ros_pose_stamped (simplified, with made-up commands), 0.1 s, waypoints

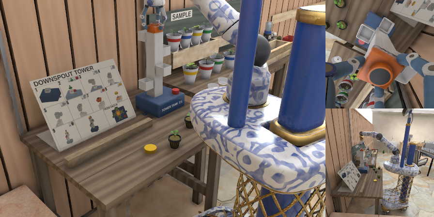R 629 51 419, 2 0 -100, 95 30 2, 60, tips 0 -35 145, 35 20 146, -34 19 146. Base. Camera -640 733 710, 78 -44 -45, -49 -87 0
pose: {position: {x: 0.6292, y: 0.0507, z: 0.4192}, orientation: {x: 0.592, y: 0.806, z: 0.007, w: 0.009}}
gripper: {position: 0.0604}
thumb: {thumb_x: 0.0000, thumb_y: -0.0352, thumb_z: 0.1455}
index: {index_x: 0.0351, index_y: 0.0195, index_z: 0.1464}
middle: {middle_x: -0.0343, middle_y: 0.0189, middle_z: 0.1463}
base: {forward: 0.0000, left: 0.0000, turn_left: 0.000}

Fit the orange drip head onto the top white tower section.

pose: {position: {x: 0.6296, y: 0.0507, z: 0.4018}, orientation: {x: 0.592, y: 0.806, z: 0.006, w: 0.010}}
gripper: {position: 0.0461}
thumb: {thumb_x: 0.0000, thumb_y: -0.0196, thumb_z: 0.1405}
index: {index_x: 0.0042, index_y: 0.0077, index_z: 0.1352}
middle: {middle_x: -0.0033, middle_y: 0.0078, middle_z: 0.1343}
base: {forward: 0.0005, left: 0.0000, turn_left: 0.000}
